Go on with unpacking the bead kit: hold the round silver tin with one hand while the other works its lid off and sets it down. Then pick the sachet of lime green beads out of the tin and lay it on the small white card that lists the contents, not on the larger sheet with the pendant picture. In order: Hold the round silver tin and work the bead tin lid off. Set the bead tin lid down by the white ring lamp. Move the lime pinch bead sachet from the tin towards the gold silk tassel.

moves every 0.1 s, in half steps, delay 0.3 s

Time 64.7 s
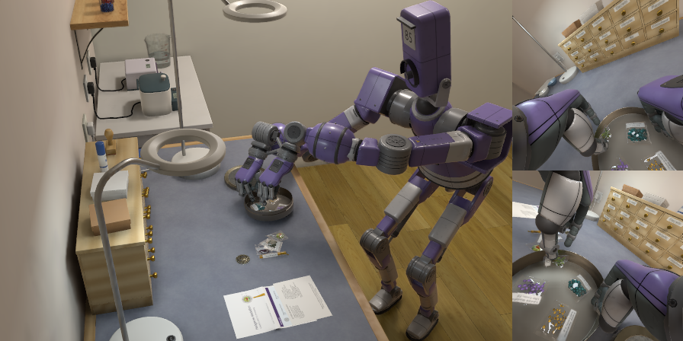C533 R499760606511599487427498431000t521544580i517546624m505544574r490540566e554752676 L513745584500600500569500573017t515476624i515431625m507457574r490460566e601700576

hold
hold
Ri500499500m500500503
Rt500499500
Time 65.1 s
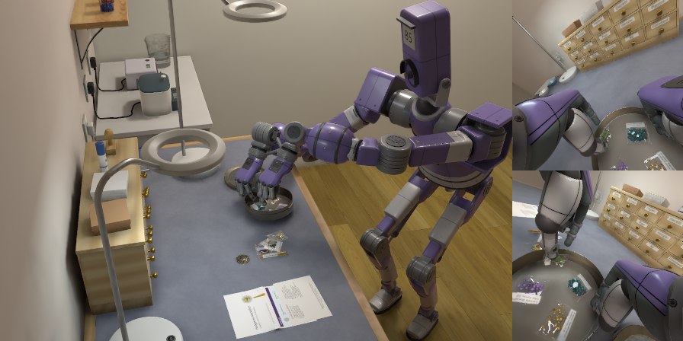C533 R499760606511599487427499431000t521544581i518542622m506543573r490540566e554752676 L513745584500600500569500573017t515476624i515431625m507457574r490460566e601700576

Ri500499499m500500504
Rt500500499
hold
hold
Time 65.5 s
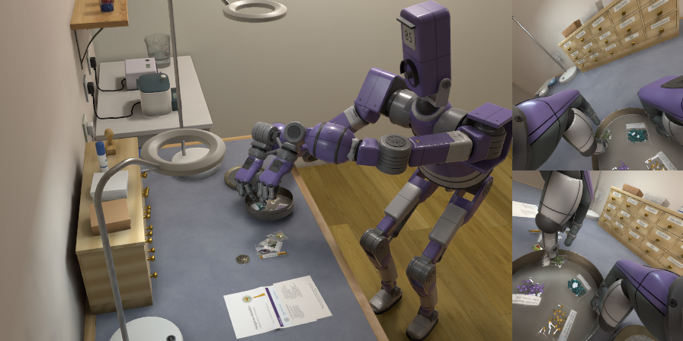C533 R499760606511599487427499431000t521544581i518542622m507543573r490540566e554752676 L513745584500600500569500573017t515476624i515431625m507457574r490460566e601700576

Rt499500500m499500504
Ri500500501
hold
Ri500499500m500501504
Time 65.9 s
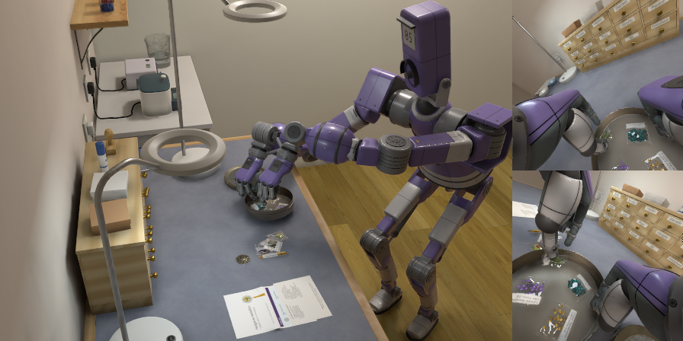C533 R499760606511599487427499431000t521544580i519540621m507543573r490540566e554752676 L513745584500600500569500573017t515476624i515431625m507457574r490460566e601700576

Ri499503501
Ri499505502
Ri499506502
Ri499505502m500501504
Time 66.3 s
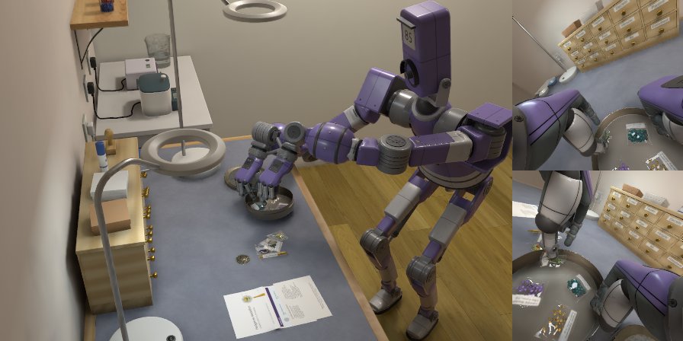C533 R499760606511599487427499431000t521544580i518541622m506543574r490540566e554752676 L513745584500600500569500573017t515476624i515431625m507457574r490460566e601700576

Ri499505502
hold
Ri499504501
Ri499504501
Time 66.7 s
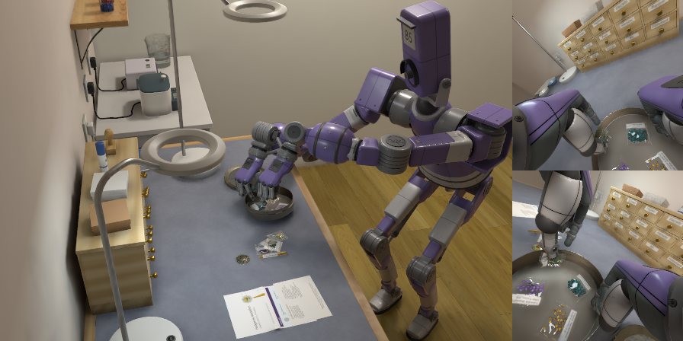C533 R499760606511599487427499431000t521544580i518545623m506543574r490540566e554752676 L513745584500600500569500573017t515476624i515431625m507457574r490460566e601700576

Ri499504501
Ri499505501
hold
Ri499505502
